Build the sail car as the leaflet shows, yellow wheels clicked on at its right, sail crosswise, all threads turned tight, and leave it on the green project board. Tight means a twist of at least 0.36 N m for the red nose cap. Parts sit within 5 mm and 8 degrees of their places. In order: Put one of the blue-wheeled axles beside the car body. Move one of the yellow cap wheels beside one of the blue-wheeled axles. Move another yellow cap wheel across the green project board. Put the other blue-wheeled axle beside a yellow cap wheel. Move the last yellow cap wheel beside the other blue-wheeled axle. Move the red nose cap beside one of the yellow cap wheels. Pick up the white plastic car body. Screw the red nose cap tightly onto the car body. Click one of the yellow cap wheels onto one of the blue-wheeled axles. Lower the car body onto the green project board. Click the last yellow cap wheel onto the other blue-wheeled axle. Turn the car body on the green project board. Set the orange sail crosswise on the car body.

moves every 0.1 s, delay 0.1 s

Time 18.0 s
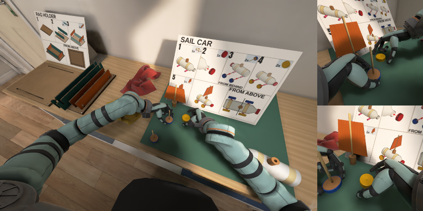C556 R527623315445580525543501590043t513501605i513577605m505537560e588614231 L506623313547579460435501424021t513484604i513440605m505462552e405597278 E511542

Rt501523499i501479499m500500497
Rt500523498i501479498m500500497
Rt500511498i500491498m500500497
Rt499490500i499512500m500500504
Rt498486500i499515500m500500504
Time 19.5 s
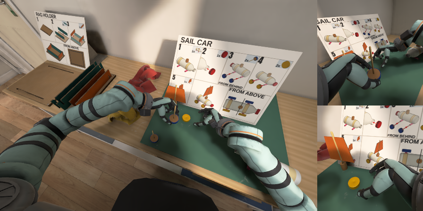C556 R545612307430565530549513586037t513505605i512573606m505537562e602609216 L512591297547579461435501424020t514484604i512440605m505462552e408586290 E511542

R556488482493509516500 L541479480
R557489487488508505500 L551490484e558502520
R557490491483506495500e544450500 L557496486e563505513
R557490495479504487500e544439514 L559498487e563503507
R557489497477502482500e537436522 L558500488
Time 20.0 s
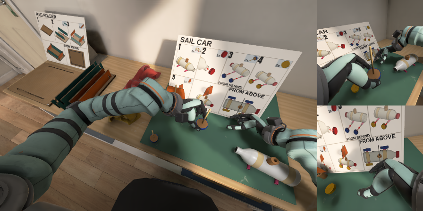C556 R576607301431569523560535572037t513506605i512573606m505537562e623586208 L540586288547579460435500424020t514484605i512440605m505462552e438585300 E511542

R557489497476502481500e527440524 L555503489
R556490500478502482500e517451523 L549512493
R553492505483501485500e508468522 L540525499
R548496514492498489500 L531538505
R542501526503494495500 L525548511
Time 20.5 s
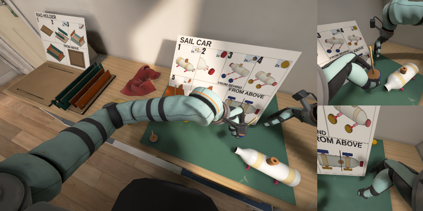C556 R604604302453588498571539558037t513506605i512573606m505537562e631565218 L563594286546579460435500424020t514484605i512440605m505462552e459588295 E511542

R538506536513492501500 L520551513t500478494
R535510542519490504500 L515548511
R530510539520491504500 L510540508
R522509530517493503500 L504529505
R496498497498501499500 L499498500500500500500
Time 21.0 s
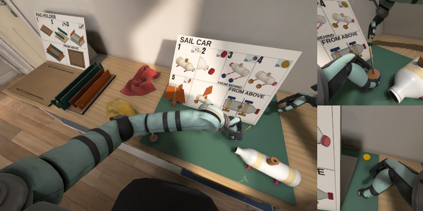C556 R623608322448585512559525577037t513506605i512573606m505537562e624579226 L572615291547579460435500424020t513483604i512440605m505462552e462594290 E511542

R487494486492504498500 L499500501500500500500
L498499500
hold
hold
L499499500t500479495i504521494
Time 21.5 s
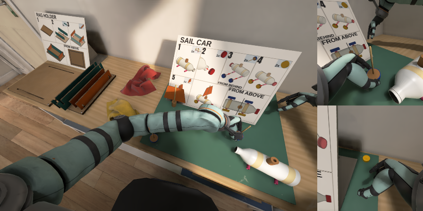C556 R622607320449586509561528574037t513506605i512573606m505537562e626576224 L572615292547579460435501424020t513483604i512440605m505462552e463594290 E511542

Le500495504
Le500492507
Le500491507
hold
hold
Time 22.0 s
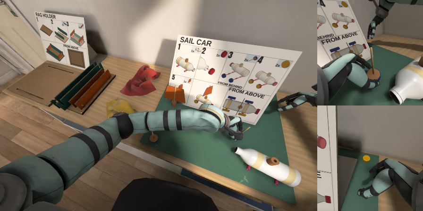C556 R622607319449586509561528574037t513506605i512573606m505537562e626576224 L572615291547579460435500424020t511484604i514440606m505462552e462591291 E511542

Lt504479494
hold
Lt504481496i501519495
L499498499t502490498i500510497e500489508
Lt502491499i500510498e500476518
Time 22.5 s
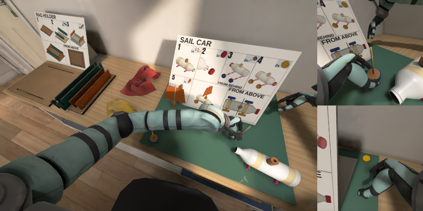C556 R622607319449586509561528574037t513506605i512573606m505537562e626576224 L572615291547579460435500424020t513484604i513440606m505462552e462590293 E511542

Le501469521
Lt501488498i501512498e502467519
Lt500489498i501510498e503476512
Lt500488498i501511498
Lt500490498i501510498
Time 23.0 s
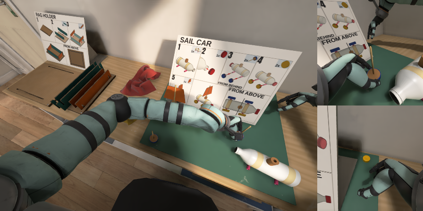C556 R622607319449586509561528574037t513506605i512573606m505537562e626576224 L572615291547579460435500424021t513484605i512440606m505462552e462577300 E511542

hold
Li502510498
L499499499
R502499504503500500500 L499504500
R507501511507501501500 L499509501
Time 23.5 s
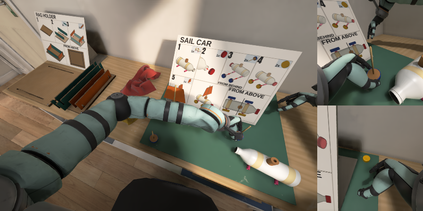C556 R623607321449585512561526575037t513506605i512573606m505537562e626577224 L572617292547579460435500424021t513484604i513440606m505462552e462578300 E511542

R515505520512502502500 L500513501
R521507529517503502500 L500515500
R523509533520504502500 L499511500
R523509532520504502500 L499505499
R518507525516503501500 L498502499
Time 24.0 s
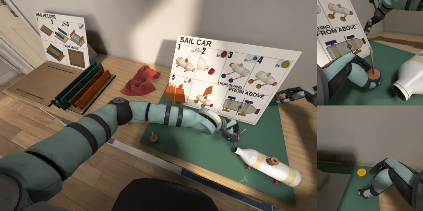C556 R634612338446574539563505577036t513506605i512573606m505537562e619587232 L573623292547579460435500424021t513484604i513440606m505462552e463581298 E511542

R512505517511503500500
R505502508506502500500 Lt501488498i501512497
R501499502 L499499499t501485497i501514496
Lt501483497i502516496
Lt501481496i502518495
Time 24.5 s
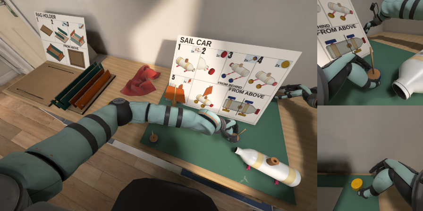C556 R637613342446571546565500576036t513506605i512573606m505537562e616589236 L573623292547579460435500424021t513484604i513440605m505462552e463581298 E511542

Lt501479495i502520494
Li502521494
Lt501478495
R498497499
hold
